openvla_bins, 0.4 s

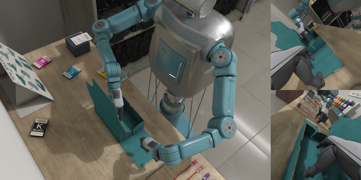R -86 106 1348, -5 63 78, 18 77 -61, 62, tips 15 -6 125, 15 99 126, 6 44 74. L 61 285 1212, -10 59 80, 64 65 -40, 31, tips 16 -15 108, 16 -78 108, 6 -43 75. Base. Camera 1169, 5 -63 -77

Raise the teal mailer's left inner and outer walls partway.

127 138 142 128 128 128 166 128 128 128 128 128 128 128 128 128 129 136 135 128 128 128 60 128 124 126 128 129 128 127 128 128 128 128 128
